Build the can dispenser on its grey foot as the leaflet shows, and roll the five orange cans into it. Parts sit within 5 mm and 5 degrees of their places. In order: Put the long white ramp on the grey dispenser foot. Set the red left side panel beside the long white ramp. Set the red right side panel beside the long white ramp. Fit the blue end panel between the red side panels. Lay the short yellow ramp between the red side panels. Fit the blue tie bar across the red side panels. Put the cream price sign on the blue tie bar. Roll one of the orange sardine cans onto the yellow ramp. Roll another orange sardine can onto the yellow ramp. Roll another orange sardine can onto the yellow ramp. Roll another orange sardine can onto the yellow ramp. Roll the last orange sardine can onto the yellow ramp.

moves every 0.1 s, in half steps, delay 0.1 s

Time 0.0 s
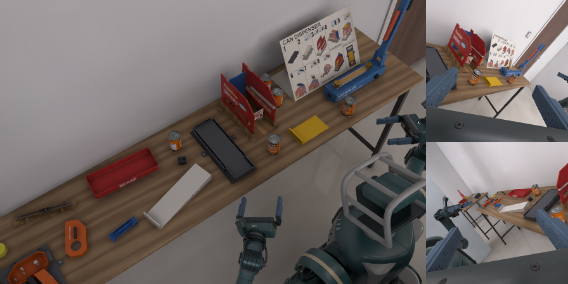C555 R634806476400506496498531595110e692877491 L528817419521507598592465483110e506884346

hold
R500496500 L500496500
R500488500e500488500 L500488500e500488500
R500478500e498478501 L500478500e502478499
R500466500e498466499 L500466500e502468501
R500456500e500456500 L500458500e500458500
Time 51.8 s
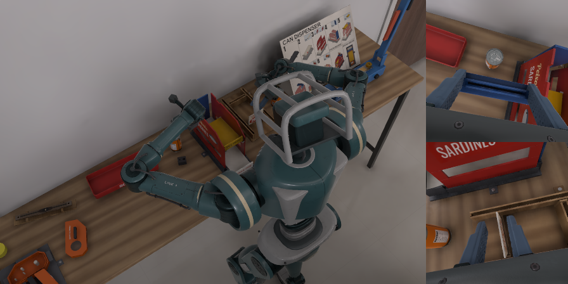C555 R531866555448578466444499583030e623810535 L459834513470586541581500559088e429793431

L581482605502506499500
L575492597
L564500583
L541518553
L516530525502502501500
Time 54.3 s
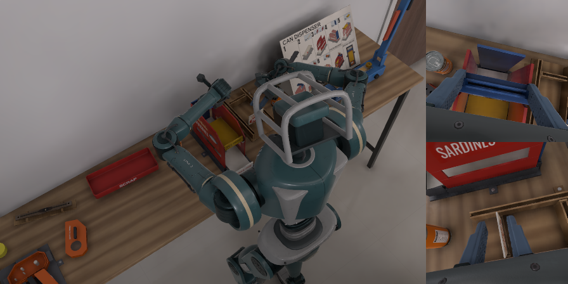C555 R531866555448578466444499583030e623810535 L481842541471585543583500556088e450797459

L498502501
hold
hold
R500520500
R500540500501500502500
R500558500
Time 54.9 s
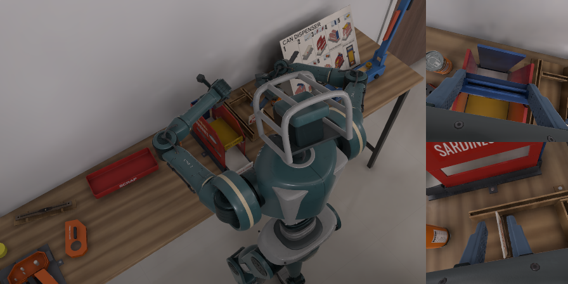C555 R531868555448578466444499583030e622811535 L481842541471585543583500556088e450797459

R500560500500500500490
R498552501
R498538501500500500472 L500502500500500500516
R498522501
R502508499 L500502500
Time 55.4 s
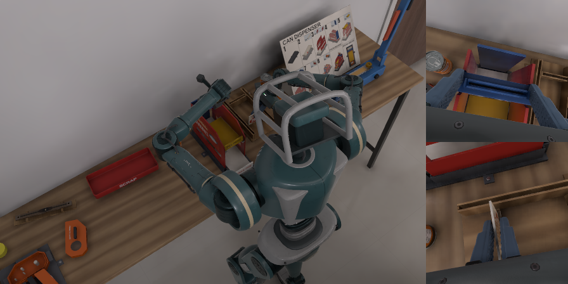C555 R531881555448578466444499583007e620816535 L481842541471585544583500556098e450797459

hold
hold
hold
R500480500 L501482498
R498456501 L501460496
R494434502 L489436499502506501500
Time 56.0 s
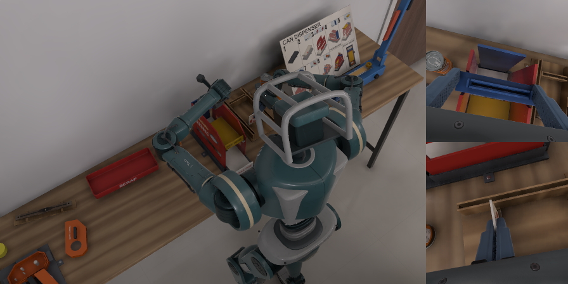C555 R531880555448578466444499583002e620816534 L481841541471585543583500556104e449797459

R488420503 L471428507506514500500
R483400505 L438430523512524499500
R474382505500500500500 L411442530516536499495
R468372503e480450518 L395462525522548498500
R460374497e472452519 L392488509527556498490
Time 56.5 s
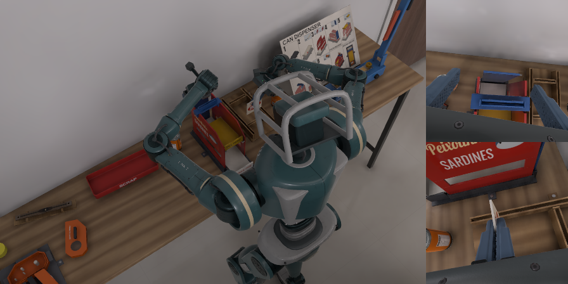C555 R528857556448578466444499583002e621808537 L470825545479582553591497541101e442791452

R444384487 L398520486529560500500
R426400476 L411548466527560500493
R411422466 L426564455527556500500
R402442456 L437570450525550501497
R394458450500500500500 L450580444523546501500
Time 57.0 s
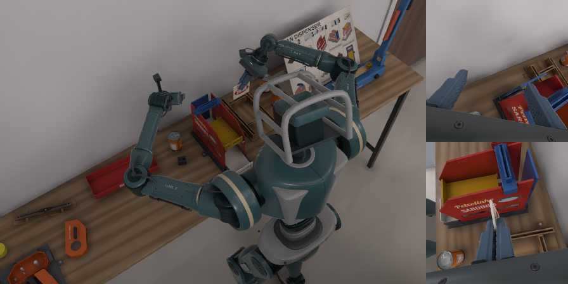C555 R511829551448578466444499583002e608798541 L446832540513568573599492490084e428803426

R389464447 L461588439521544500500
R389474458 L474596435517540501500
R396484474 L484598432515536502500
R428506490 L493592435513530500500
R466524498 L496582443513524500500
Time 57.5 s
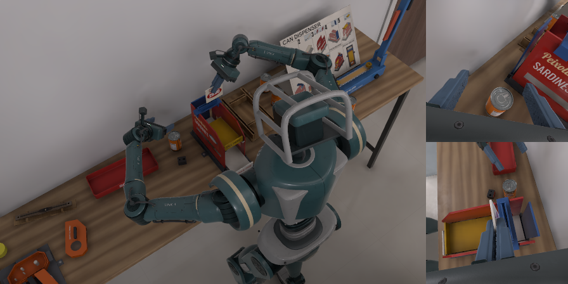C555 R484821540448578465444499583002e583794542 L437855524540555573589496454081e429819410

R492526500 L498562457509518502500
L500542471506512500500
L500522485
L500510494
hold
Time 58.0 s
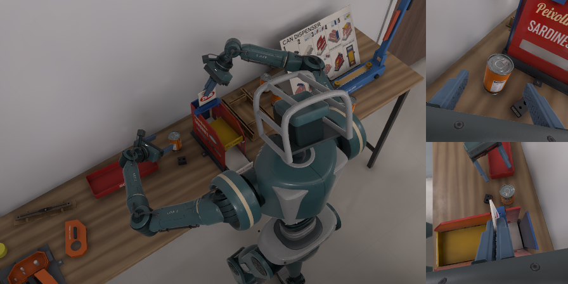C555 R479824540448578466444499583002e579796541 L436869513551550570581499442081e432827405

hold
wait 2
R500504500
R499508498
R498512499499500498500
R498512499
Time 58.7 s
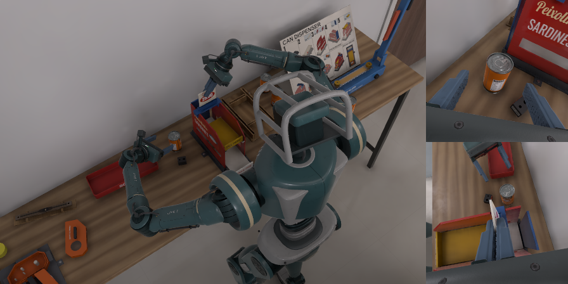C555 R479825539448578466444499583002e579796541 L437869513551550570581499442081e432827405

R500512500
R500512500
R500512500
R500512500
R500512500
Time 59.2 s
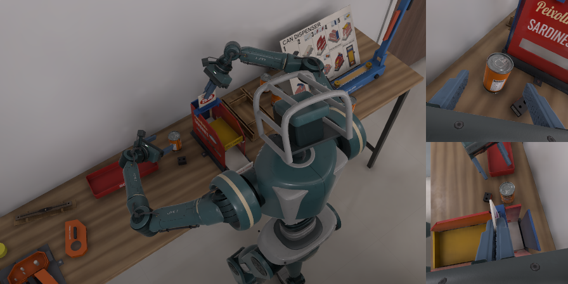C555 R479829539448578466444500583002e579797541 L437869513551550570581499442081e432827405

R500512500
R500510500
R500506500
hold
hold
L510514512
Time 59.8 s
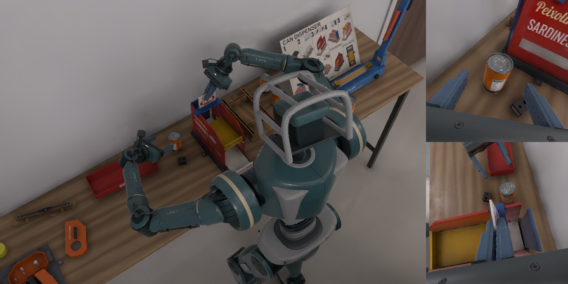C555 R479830539448578465444499583002e579799541 L437869513551550570581499442081e432827405

L521530523500502500500
L531546533
L532552538
L533554540
L528548538500500500487
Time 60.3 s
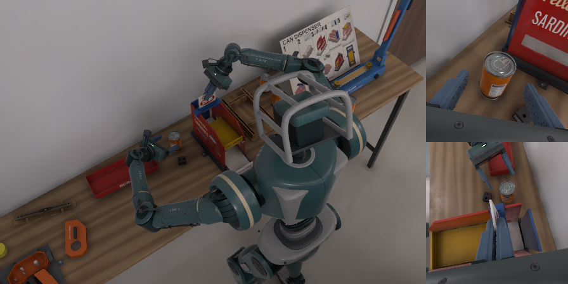C555 R479830539448578465444499583002e579799541 L442877519552550570581499441081e436832411

L521538529
R500504500500500500516 L516528520500498500460
L507516510500498500460
L502506506500500500460
L498500501501500502460
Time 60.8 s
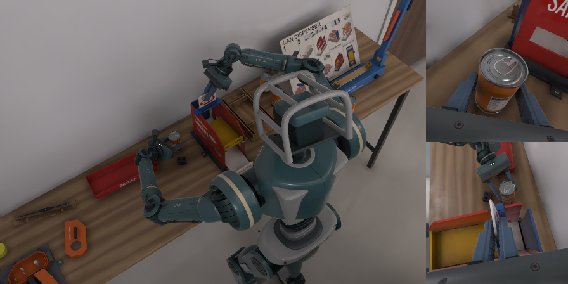C555 R479831539448578465444500583013e580799541 L447886526551550570581499441053e440836419

L498500501501500502490
R500500500 L500500500498500501490
L500500500498500501490
L500500500500500500500
hold
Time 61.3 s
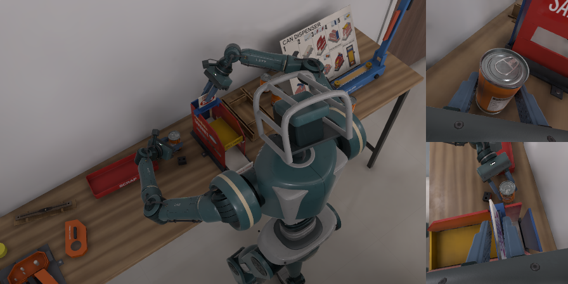C555 R479831539448578465444499583018e580799541 L447886526551550569581499441052e440836419

hold
R506478505 L500480500
R515456508 L502458499499500502500
R528442509e523468506 L510434497493502511500e463452482
R543450506499502502500 L521420492484504517500
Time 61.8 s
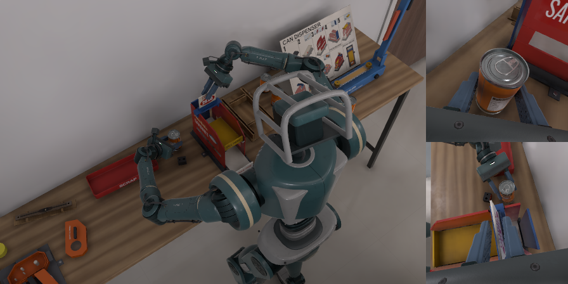C555 R480827540448578465444500583018e580797541 L447882526551551570581500441052e439834418

R570492496495504506500 L531406487477504528500
R594538485495504510508 L541400484470504534500
R608566476493504512500 L544394481468506539500
R608568476491504513522 L544392479466506539500
R603566476491504513500 L544392479466506539500
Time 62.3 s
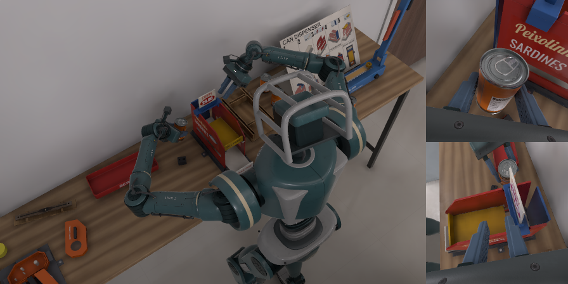C555 R499828539442573465447498585026e603800542 L455859523537575555578508437052e428812418

R600562477493504512521 L550396479464506542500
R598562479493506511500 L564408477460506547500
R598560479493506511519 L581426476455508553500
R600564479493504511500 L598460477452508556500
R604566478493504512513 L607488481450508557500
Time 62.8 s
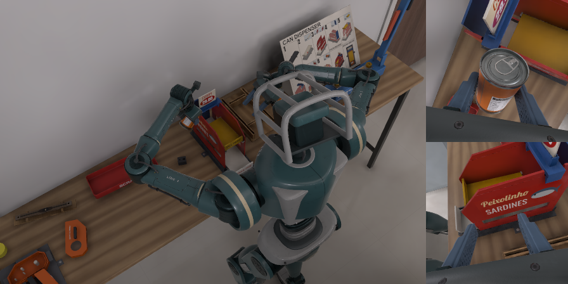C555 R525844533433564464451498587065e634806531 L468835517502597525569517430052e432789437

R606568479493506512500 L613506486453508553500e630448630
R606568479493506512503 L610508492460508547500e645442609
R600562479493504511500 L598506498469506536500e641444581
R590556482495504510500 L585504504478504525500e630456558
R567542486496502507500 L562504507486502517500e600472535
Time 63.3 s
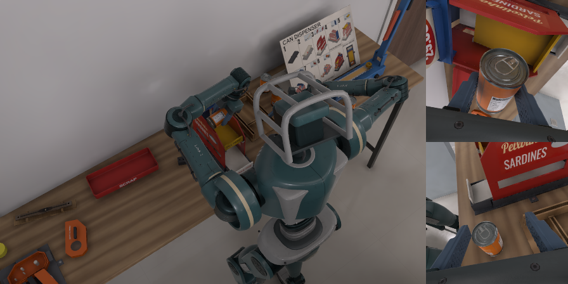C555 R553862528425555463456499590081e654799516 L495834514459590489557517420052e465774467

R545530491497502505500 L543504506491502511500e569492521
R522514496 L522500504e533502511
R507506496 Le509502503
hold
hold
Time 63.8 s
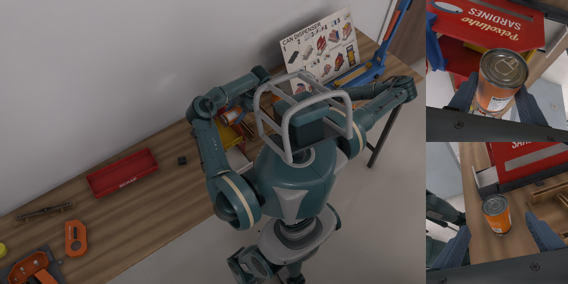C555 R563868526422551463457499590081e657796513 L505835516450585483555516418052e480771473

L483502492500498500500
R498502501 L469510486501498502500
R486512494 L464526485
R473528487 L474542491
R463544480 L487558498
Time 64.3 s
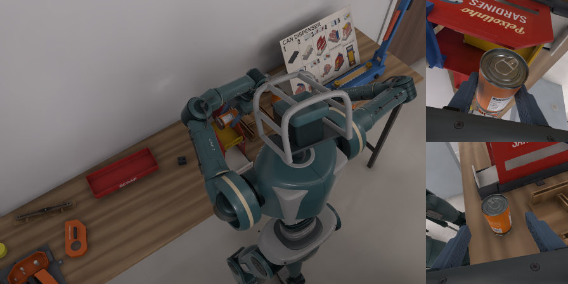C555 R562869525422551463457499590081e656797513 L500837513450585483555516418052e475771471

R456552478 L494572500
R454552478 L499564504
R458546479500500500488e472540519 L501550502
R468536484 L501538502
R477526492502500499460 L500530500500500500512
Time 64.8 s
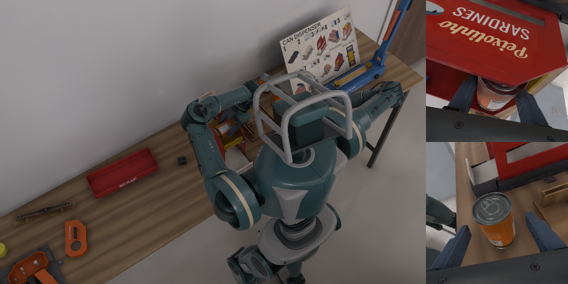C555 R552882519422551463457500590077e650808518 L498853513450585483555516418052e475779473

R488516495502500499460 L500516500
R497506497500500500460
R500500500500500500460 L500500500
R500500500500500500490
R500500500500500500490
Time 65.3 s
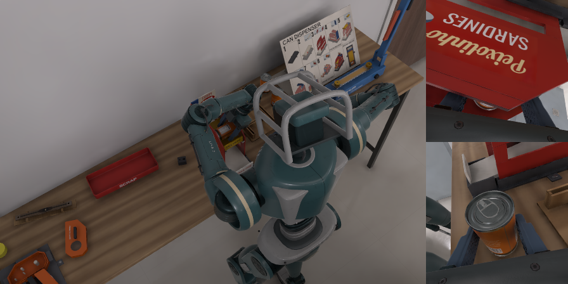C555 R549885518422551463457499590052e647811519 L498857513450585483555516418064e475782473

R500500500500500500490
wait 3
R500478500 L501480498
R498454501498502501500 L505456494
R492426509495506497500 L503434489
R484408515488512495500 L497426482
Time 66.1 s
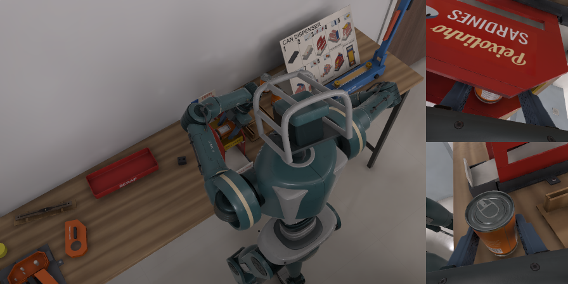C555 R548881518422551463457499590052e649809519 L498853513450585483555516418064e475779473

R476390524483518492500 L465432467
R471380529479522492500 L433444451500498500504e442430452
R468376532476524490500 L412454441e429430437
R467376531474526491500 L406460436500500500507e422444427
R465378529471532488500 L404464435
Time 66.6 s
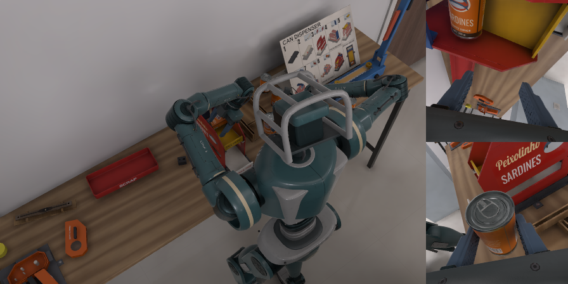C555 R542853525420551469473515595052e652799518 L487837503450585483556517419068e463764463

R460382528466538485500 L402464435498500501504
R456400521459544481500 L406464436
R456422515454548480500 L412466441
R456446507452552479500 L417468445
R458466500450556477500 L422470448
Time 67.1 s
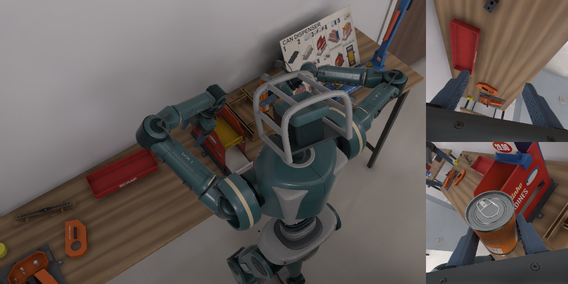C555 R532826531419555481510546588052e649796521 L463827487450585483555516418078e444757441

R458488492447558476500 L435476457
R459502487445558477500e451494538 L453482468e478494446
R460512485445558477500 L472488481e490492467
R464516484445560477500
R463518482445560475500 L498500499500500500500
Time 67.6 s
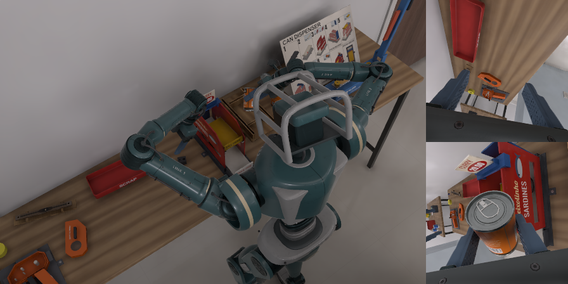C555 R521822529425565493557570543052e637795531 L448822476450585482555516418078e436755424

R463518480445560475500
R465520479446560474500
R467520479447560476500
R468522478447558476500
R468522476445558477500
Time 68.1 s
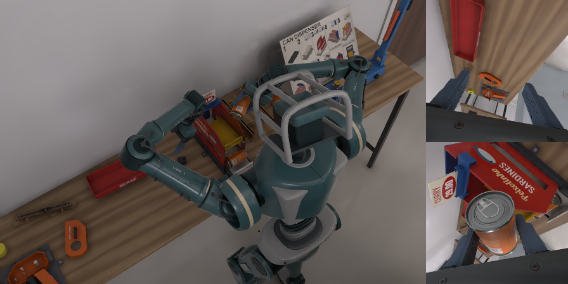C555 R511828523438578495576559473052e619795539 L448822476450585482555516418078e436755424

R470522477450554477500e441496513
R475520478456548480500e448496509
R483516484466538483500
R488512487474528489500 L502498499
R494506493486516494500
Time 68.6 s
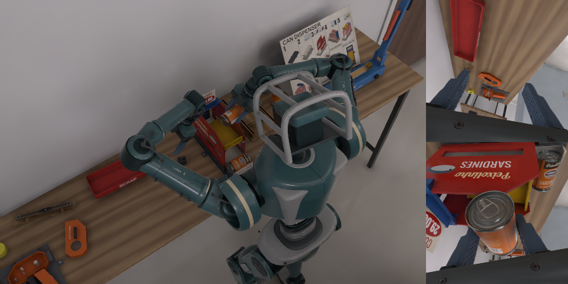C555 R504833518450585486561523424052e605796542 L448822476450585482555516418078e436756424

hold
R500498500 L500500500
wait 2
R490502495
R476506488
R470520484
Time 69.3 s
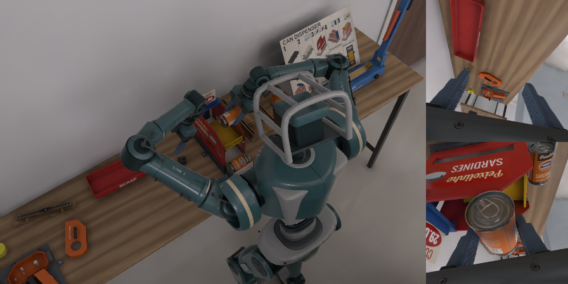C555 R503834517451586484556517419052e602796542 L448821476450585482555516418078e436756424

R473536487500502500500
R483554492
R492566500
R497566505
R501556504
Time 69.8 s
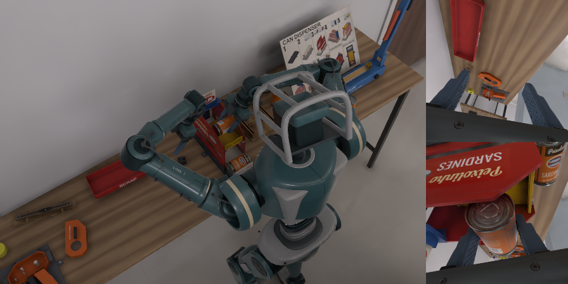C555 R497845514451586484555517418052e597802542 L448822476450585482555516418078e436756424

R501544502
R500534500501500502512
R500522500
R502510499500500500500
hold
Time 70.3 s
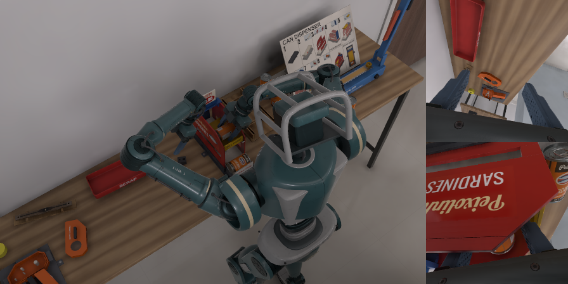C555 R497856515450585485555517418065e597807541 L448822476450585482555516418078e436756424

hold
R501486498
R503464495
R507438496501500498500
R514422498503500495500e500454506
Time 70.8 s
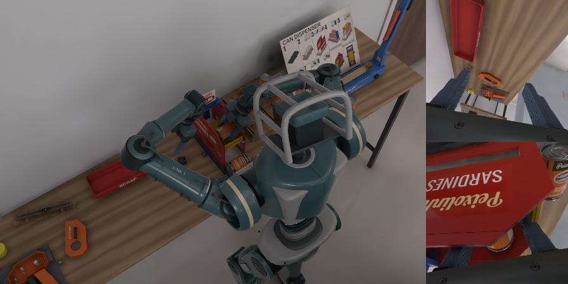C555 R498853514450585484555517418064e597806541 L448822476450585482555516418078e436756424

R533424519513496486500e509438508
R561442553527492471504
R584478579541490456500
R591514596551488445506
R590550601557486439500
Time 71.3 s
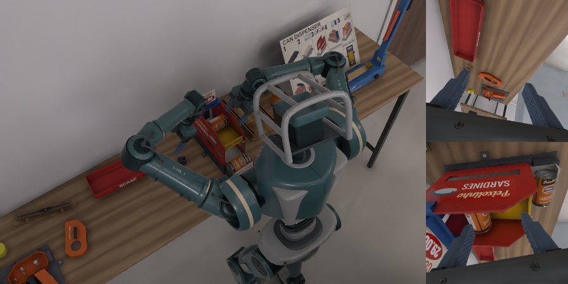C555 R509838523468595499562520424068e599792543 L448822476450585482555516418078e436756424

R584572602558486437504
R582580601558486437500e463498501
R583578598557486439500e460506499
R583570598554486442500e471512500
R582562595551488447500
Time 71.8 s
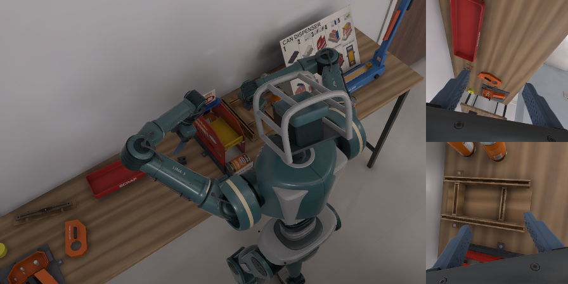C555 R531854549516588546580516442078e593789543 L448821476450585482555516418078e436756424

R576552586545488453500
R566544574536490460503
R552530557527492471500
R537522539519494480500
R521512523511496488500
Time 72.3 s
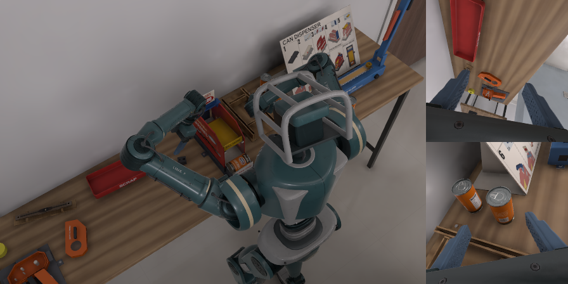C555 R549866569538555574588502453081e589795543 L448822476450585482555516418078e436756424

hold
hold
hold
hold
hold
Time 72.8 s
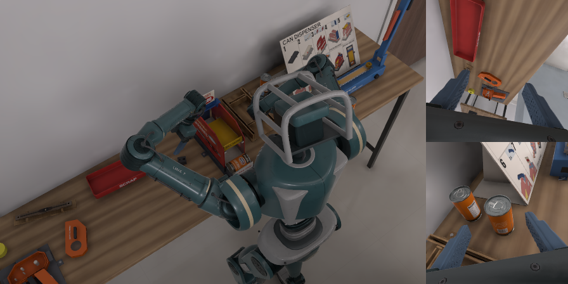C555 R552868572540549577589500454081e589796542 L448822476450585482555516418078e436756424

hold
hold
hold
hold
hold
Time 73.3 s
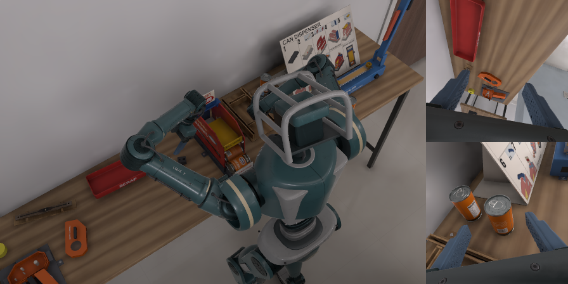C555 R551868572540549577589500454081e589796542 L448822476450585482555516418078e436756424

hold
hold
R508514512
R516530525
R523546537e504516499
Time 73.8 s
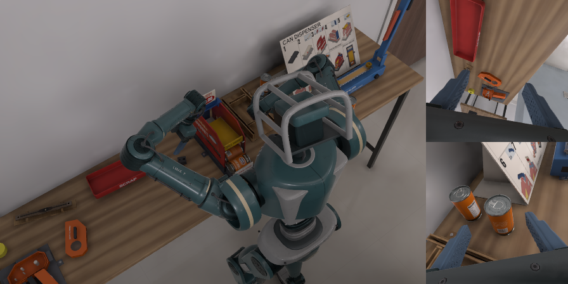C555 R552868573540549577589500454081e589797542 L448822476450585482555516418078e436756424

R525550543
R523550543
R522546539500500500488
R517538530
R514528521500500500460
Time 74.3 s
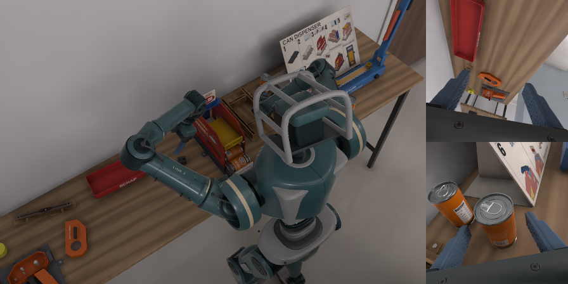C555 R558881583540549577589500454081e590802542 L448822476450585482555516418078e436755424

R507514510500500500460
R502504506500500500460
R498500501500500500460
R498500501500500500490
R498500501501500502490
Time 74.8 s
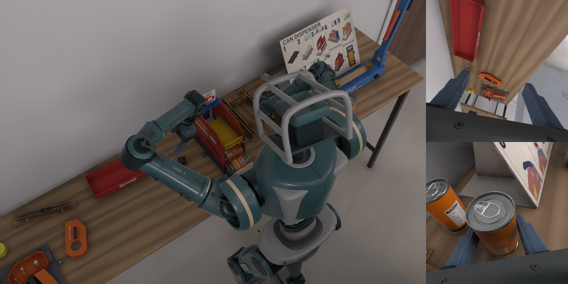C555 R560884586540549577589499454052e590804542 L448822476450585482555516418078e436755424

R498500501500500500490
hold
hold
hold
R499480498
R496460495497500503500
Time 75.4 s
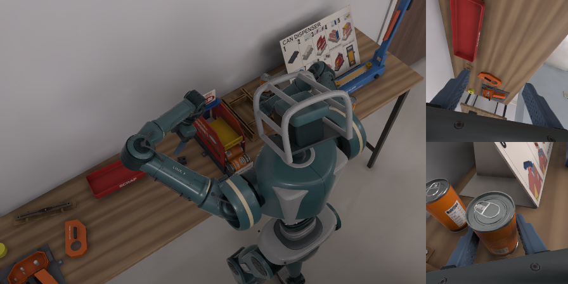C555 R559884586540549577589499454052e590804542 L448822476450585482555516418078e436755424

R485444484491502511500
R471440465483504520500
R453436445473508529500e530446504
R438434431463510538500e528450502
R429432421459510544500e533458499 Le500500500
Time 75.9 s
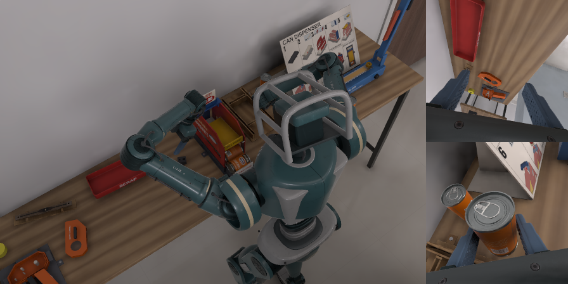C555 R552870578533566567587507450052e597795543 L448821476450585482555516418078e436755424

R429428417455512547500e539466497
R431424416454512549500e538470495
R431420416452512550500
R433416415451512552500
R435412415449512555500
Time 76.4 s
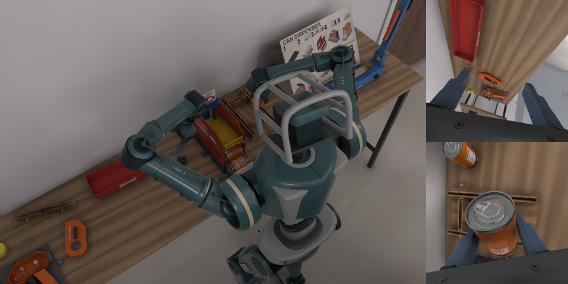C555 R534851556503595531576518437052e606786542 L448822476450585482555516418078e436755424

R434416411449514555500
R429426406450512550500
R423448402457510544500e502504499
R419470403465508535500
R426492411474506526500
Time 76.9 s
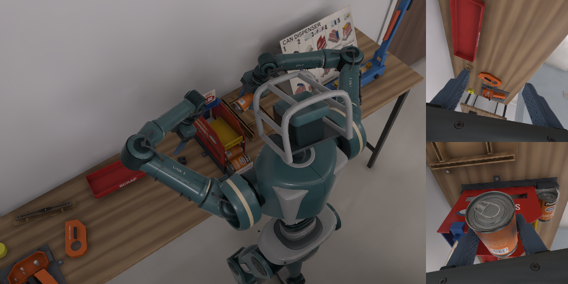C555 R517833533463593494560519422052e613786541 L448822476450585482555516418078e436755424

R436504423482504518500
R452508443489504512500
R466508462492502509500
R482504480
hold
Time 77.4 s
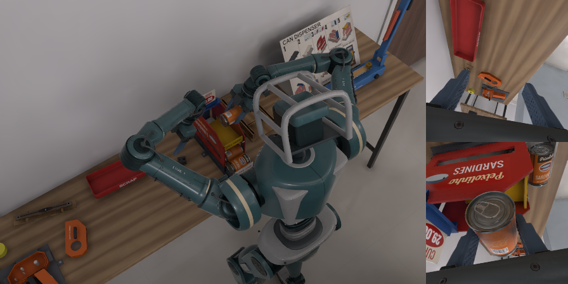C555 R504834517451586484556517419052e604789542 L448822476450585482555516418078e436755424

hold
hold
R486504494
R471512488
R468530484
R476544490
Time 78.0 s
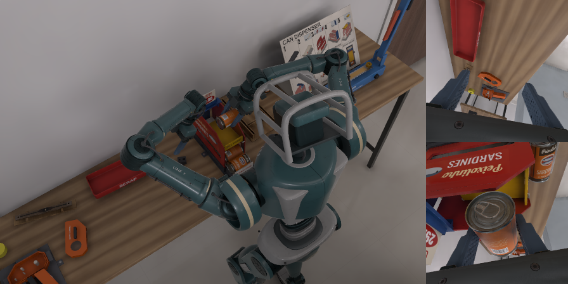C555 R500836515451586484556516418052e600790543 L448822476450585482555516418078e436755424

R488560495
R494568502
R499564502e498526499
R501552502e498518499
R501538502
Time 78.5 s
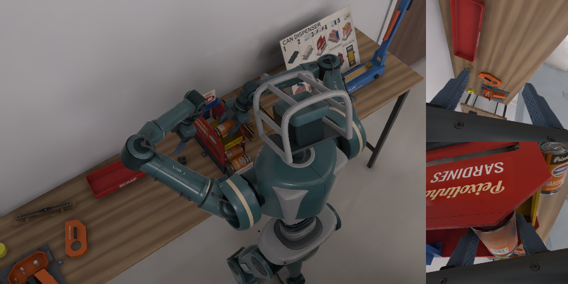C555 R497852515451586484556516419052e596797543 L448821476450585482555516418078e436755424

R501530502502500499512
R500516500
hold
hold
R502496499
